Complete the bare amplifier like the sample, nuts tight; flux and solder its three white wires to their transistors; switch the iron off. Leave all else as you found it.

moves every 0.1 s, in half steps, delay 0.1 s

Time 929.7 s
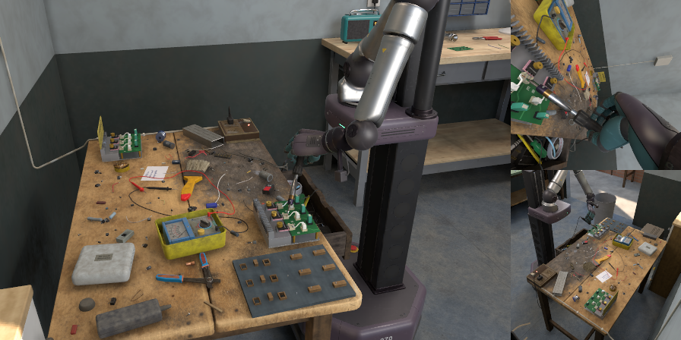C528 R528640534492572569402481509017t515531624i521563625m504563625r488562622l472560609e592529529

R502510501
R500508503
hold
hold
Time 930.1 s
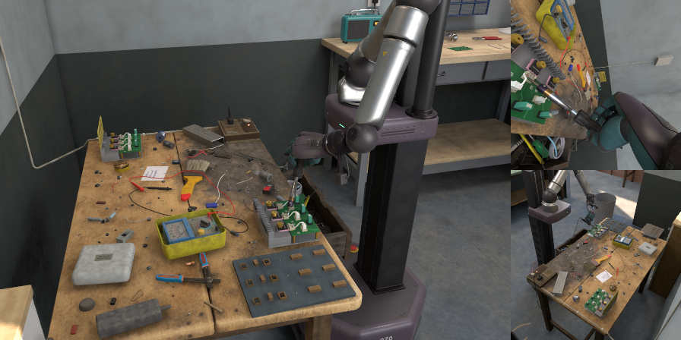C528 R529642534492572569402481509017t515531624i521563625m504563625r488562622l472560609e592531528

hold
hold
R498500499
hold
hold
R498500499
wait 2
R496500499
hold
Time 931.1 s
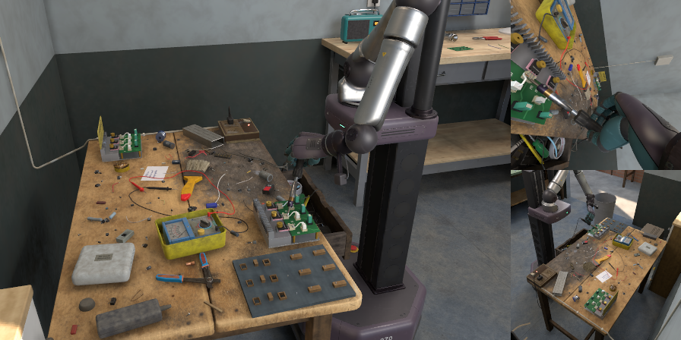C528 R528642535492571570402480509017t514531624i521563625m504563625r488562622l472560609e592531527

hold
hold
Rt502519494i499489497m500492497r501497499
hold
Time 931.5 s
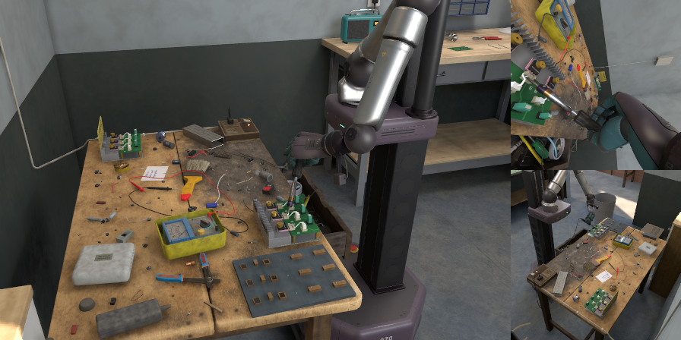C528 R528642535492571570402480509017t514531624i520563625m504563625r488562622l472560609e592531527

hold
hold
hold
hold
Ri500490497r500499500
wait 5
R498496499
R498490499
R496476502
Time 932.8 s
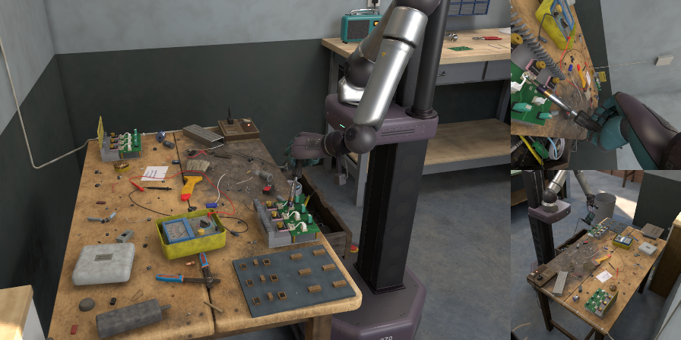C528 R528642535492571570402481509017t514530624i520563625m504562625r488562622l472560609e592531527

R492462506
R477448520499502502500
R459438533
R430438551499506502500
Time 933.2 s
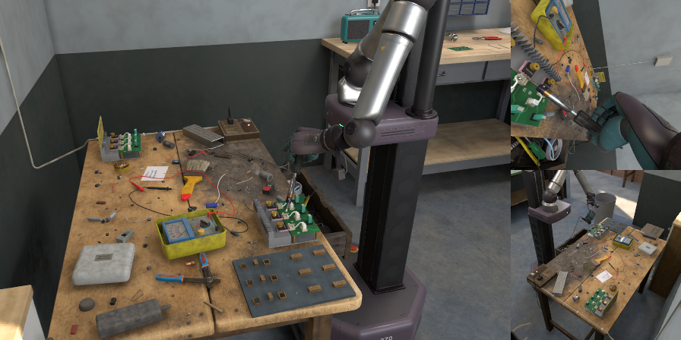C528 R527638535492572569402481509017t515530624i520563625m504562625r488561622l472560609e591528531

R407440566499506504500
R385450583499510504500
R371456593498510506500
R362464600499510504500
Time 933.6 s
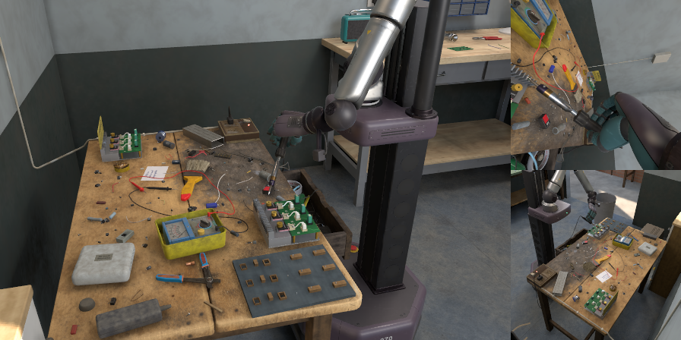C528 R514629543493572569403479513017t515530624i520563625m504562625r488561622l472560609e586522536

R359468603498510506500
R355472605499510507500
R354476607499510507500
R351480607499510507500
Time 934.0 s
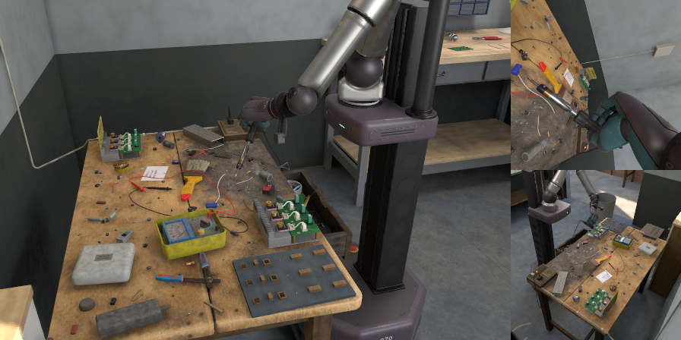C528 R493624558496573568404477519017t515530624i520563625m504562625r488561622l472560609e575522537

R351484607499510507500
R350490608499510507500
R351496607499510507500
R350502608499510507500e373552507
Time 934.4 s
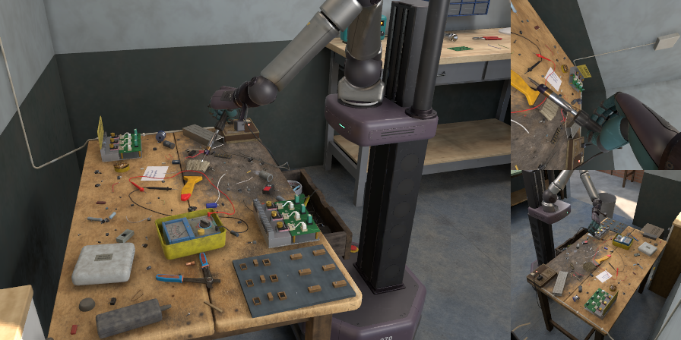C528 R470621574498573568406475524017t515530624i520563625m504562625r488561622l472560609e561526535

R351508607499510507500e368556516
R351514607499510507500e365562529
R351518607499510507500
R352524605499510507500
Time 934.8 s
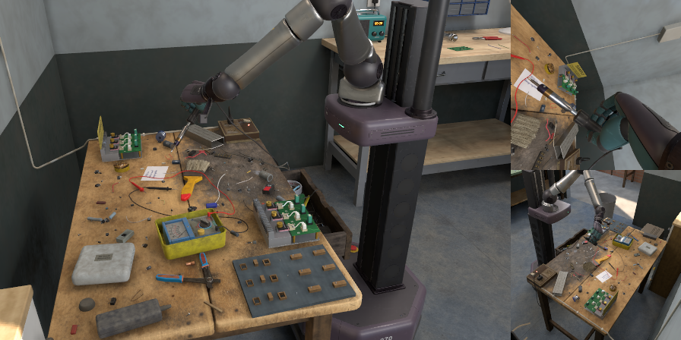C528 R447622591500573568409472530017t515530624i520563625m504562625r488561622l472560609e541534536

R354528604499510507500
R356532601499510507500
R360536596499508507500
R375548588499508507500
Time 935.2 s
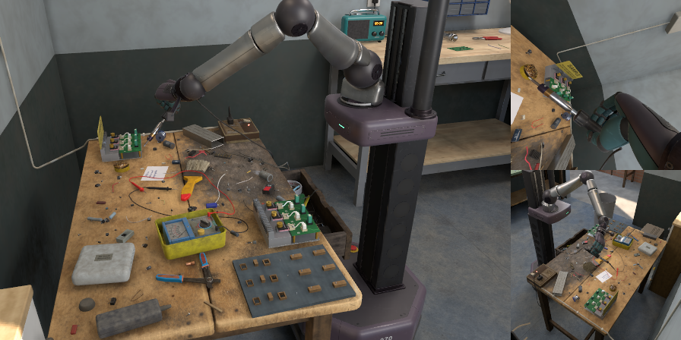C528 R421626609502573568412469536017t515530624i520563625m504562625r488561622l472560609e516549548

R393560577499506507500
R419572557
R442578540499502504500
R466572521
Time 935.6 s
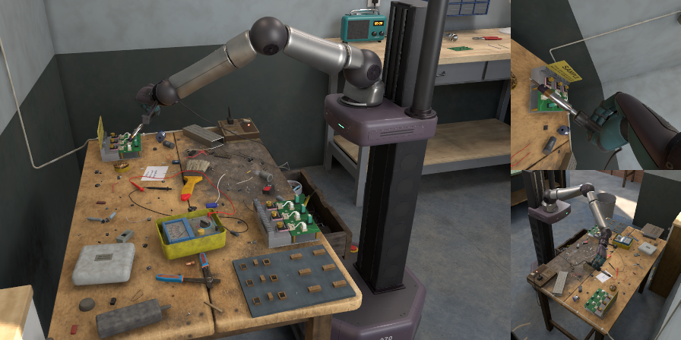C528 R405635620503573568414467539017t515530624i520563625m504562625r488561622l472560609e503563558

R484562510
R495544503499500502500t500520493r499499500
R500530500
R502516501
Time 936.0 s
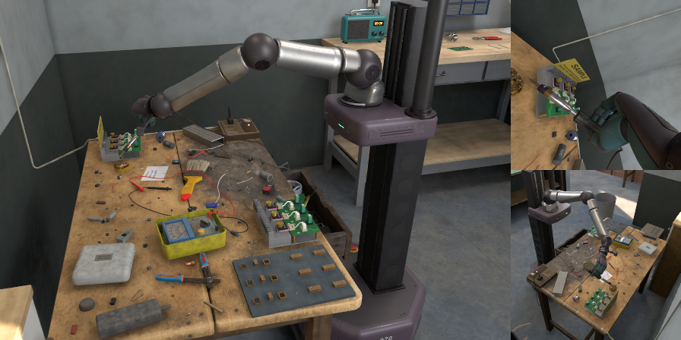C528 R402644622503573568415466540017t515530624i520563625m504562625r488561622l472560609e501570560

hold
hold
hold
hold
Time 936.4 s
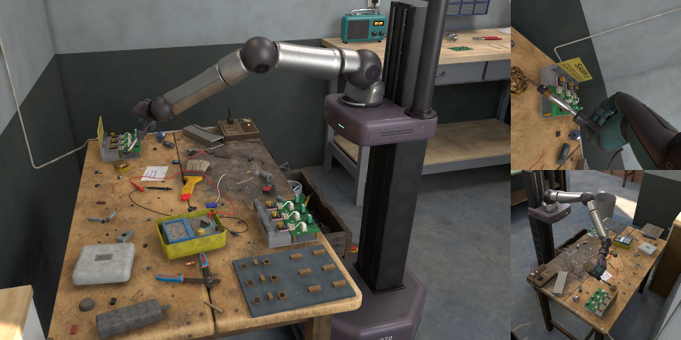C528 R402647622502573568415466540017t515530624i520563625m504562625r487561622l472560609e500571560

Rt499520493r500498499
R503498500
hold
hold
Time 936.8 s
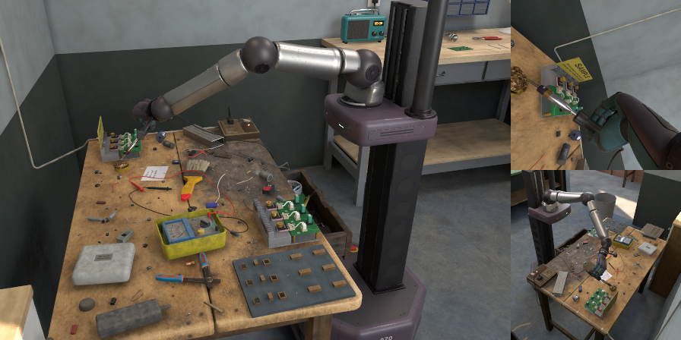C528 R402647622502573568415466540017t515530624i520563625m504562625r487561622l472560609e500571560

hold
R503498500
hold
hold
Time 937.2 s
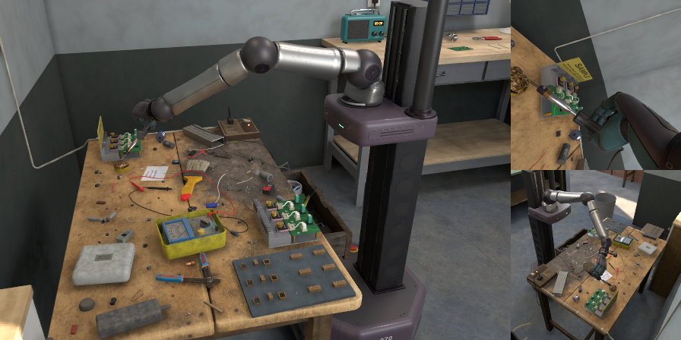C528 R402647622502573568415466540017t515530624i520563625m504562625r487561622l472560609e500571559

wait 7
R503496497
R504494495
R505494491
R505494491
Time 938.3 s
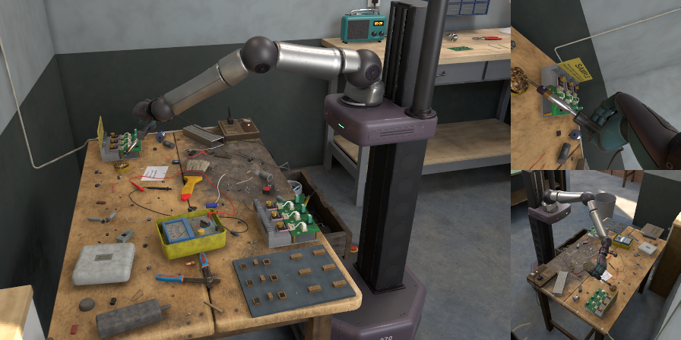C528 R402646621502573568415466540017t515530624i520563625m504562625r487561622l472560609e501571559

R504500493
R503506497
R503510500
R502512501
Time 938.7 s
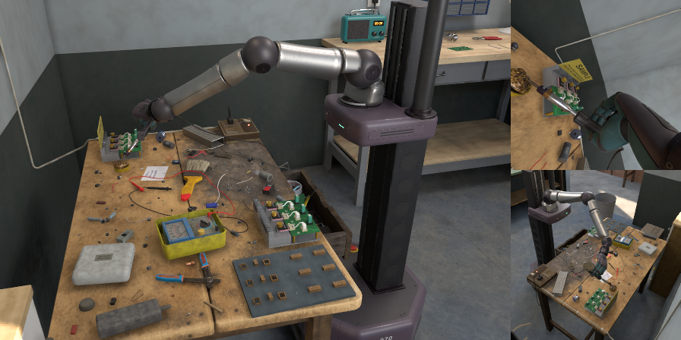C528 R402647620502573568415466540017t515530624i520563625m504562625r487561622l472560609e501571558

R502508501
R502506501
hold
hold
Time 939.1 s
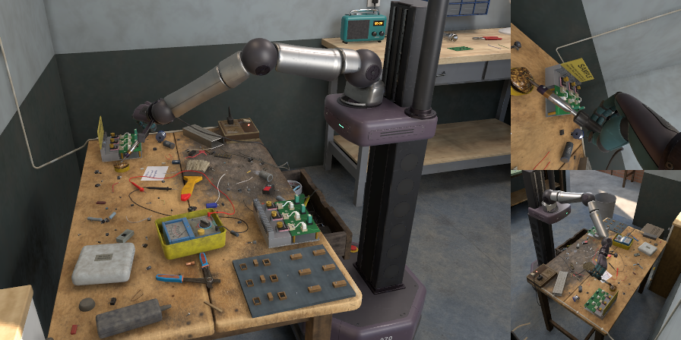C528 R402648620502573568415466540017t515530624i520563625m504562625r487561622l472560609e501572558

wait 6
Rt498519493m501494497r501499500
hold
hold
R503500500
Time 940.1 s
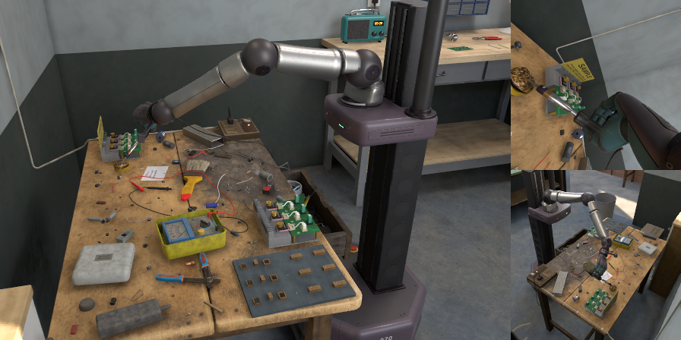C528 R402648620502573568415466540017t514530624i520563625m504563625r488562622l472560609e501572558

hold
R503502500
R502500501
hold
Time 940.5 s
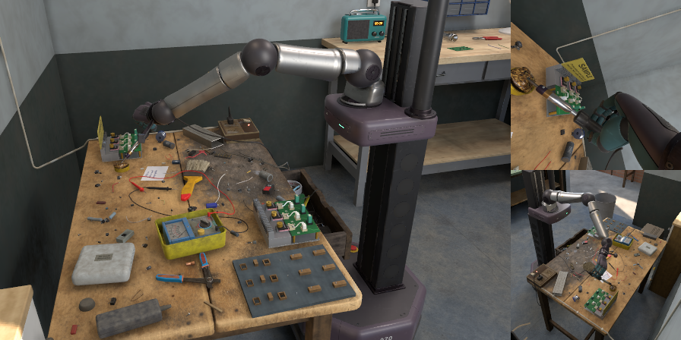C528 R402649620502573568415466540017t514530624i520563625m504563625r488562622l472560609e501573558

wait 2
R502494501
R502488501
R502474501t500519494r500497499
R505456504
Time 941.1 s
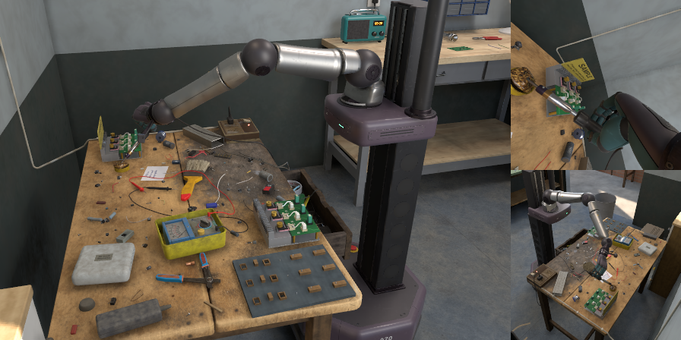C528 R402648620502573568415466540017t514530624i520563625m504563625r488562622l472560609e501572558

R513438516500506500500
R524424531498512499500e510440519
R541422556498520499500
R557426578497528497500
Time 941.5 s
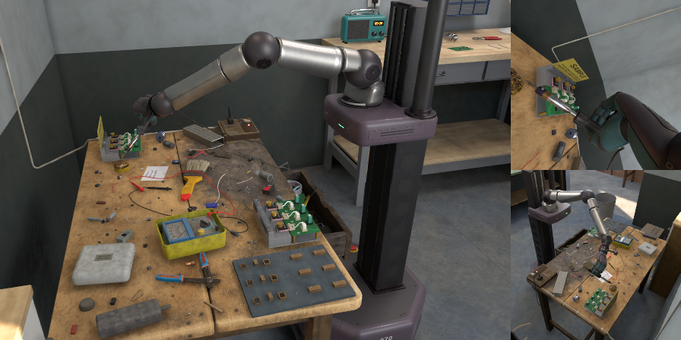C528 R404639623505574567416466543017t514530624i520562625m504562625r487561622l472560609e502564560

R576442605497538497500
R586462621495544496500
R594482633495548496500
R597500636495550496500
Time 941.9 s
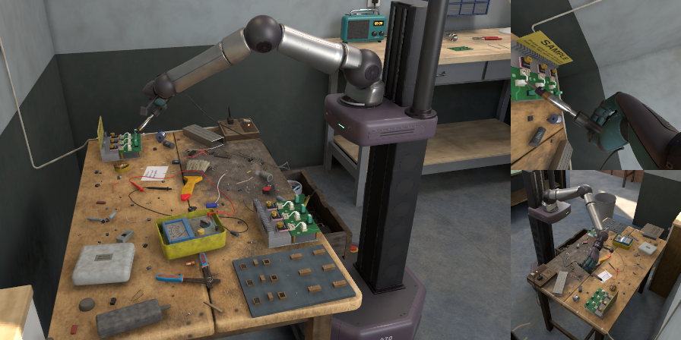C528 R414631635516575565424468556017t514530624i520562625m504562625r487561622l472560609e503558564

R594518630495548496500
R586536618495544496500
R570550597497536497500
R554560572498526499500
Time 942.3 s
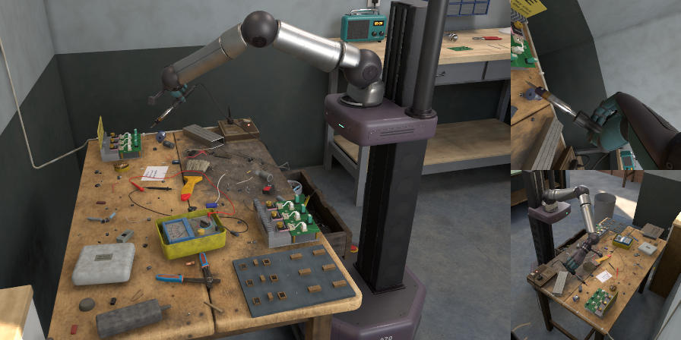C528 R430634657535576555442471576017t514530624i520562625m504562625r487561622l472560609e500558575

R533560544498516499500
R519554524
R509540511
R506528502
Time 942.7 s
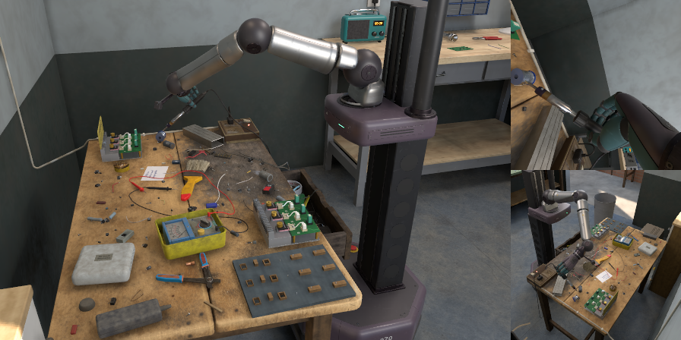C528 R436643665541576551449473582017t514530624i520562625m504562625r487561622l472560609e497564579

Rt501520493i501490496m500494498
hold
hold
hold
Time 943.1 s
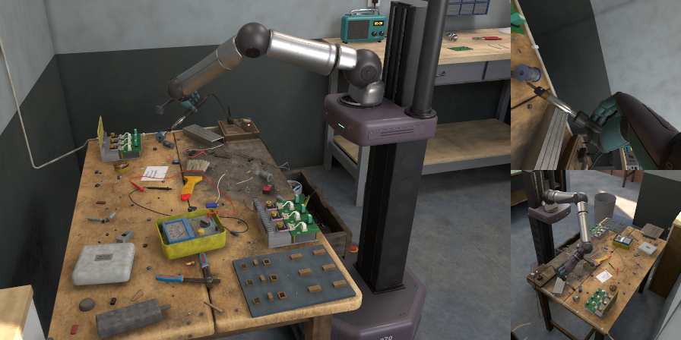C528 R436646665541576551449473582017t514530624i521562625m504562625r487561622l472560609e497565579

hold
hold
hold
hold
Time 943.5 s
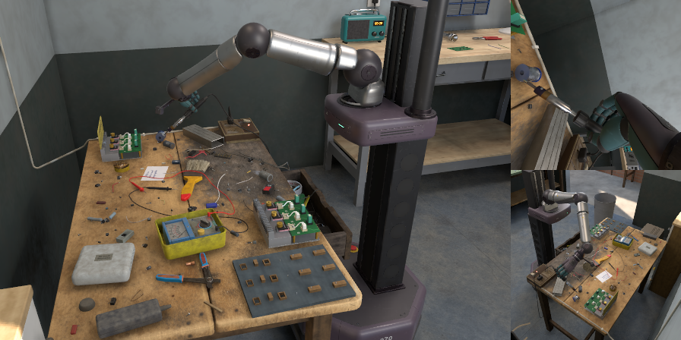C528 R436646665541576551449473582017t514530624i521562625m504562625r487561622l472560609e497565579

hold
hold
hold
Rt502520494i499491497
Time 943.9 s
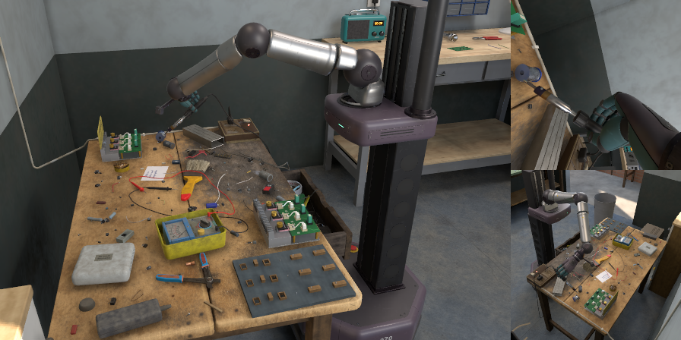C528 R436646665541576551449473582017t514530624i521562625m504562625r487561622l472560609e497565579

hold
hold
R500500503
R500504506
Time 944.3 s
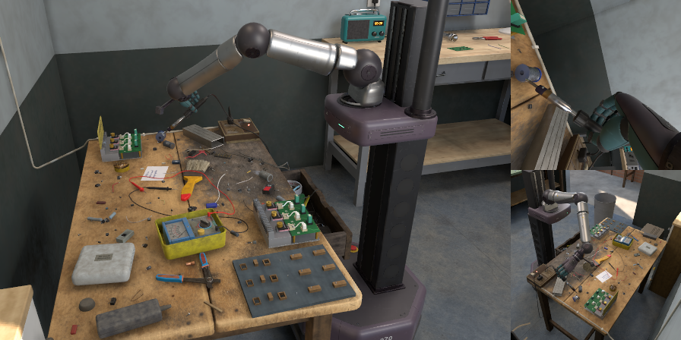C528 R436646665541576551449473582017t515530624i521562625m504562625r487561622l472560609e497565579

R499510507
R501514508
R500514506
R502512504
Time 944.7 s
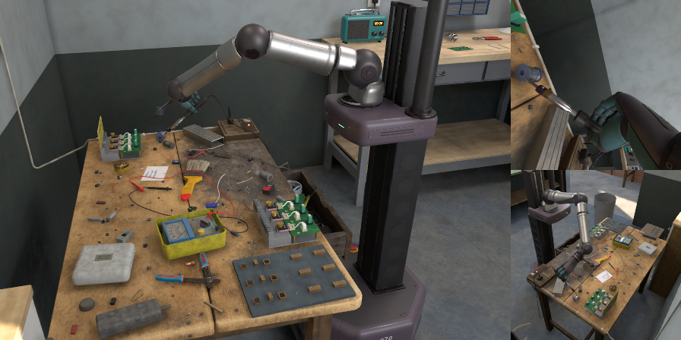C528 R436648666541576551449473582017t515530624i521562625m504562625r487561622l472560609e496567580

R502508501
R502506501
hold
hold
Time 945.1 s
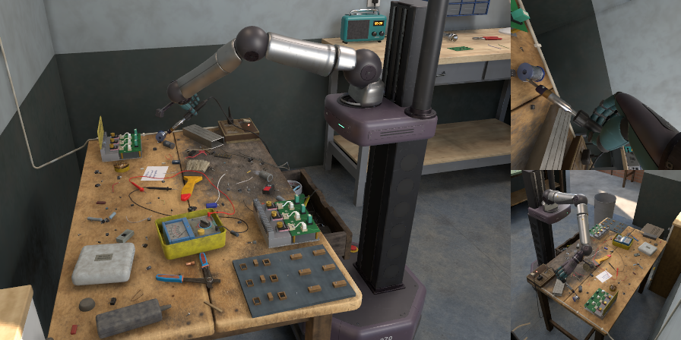C528 R435649666541576551449473582017t515530624i521562625m504562625r487561622l472560609e496568580

hold
hold
hold
hold
